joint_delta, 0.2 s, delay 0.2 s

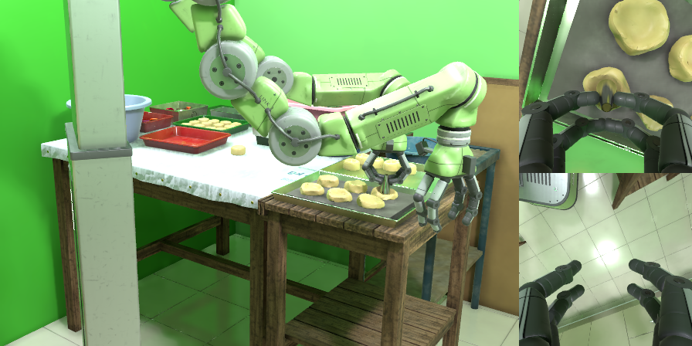R joints 20 10 22 82 117 151 86, 498 -352 115, 0 0 -100, 98 18 0, 60, tips 18 -38 147, 18 38 147, -18 38 147, -18 -38 147. L joints -13 41 -1 51 145 111 127, 619 71 48, 0 -1 -100, -86 50 0, 13, tips 18 15 131, 18 -14 131, -18 -6 131, -18 5 131. Torso joints 738. Base. Camera -200 -1279 530, 31 91 -28, 95 -32 1

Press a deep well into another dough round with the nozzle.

R500498502502498502498500t500500500i500500500m500499500r500499500 L514426564594430623418487t500492496i500513494m500511494r500489493 B500500500
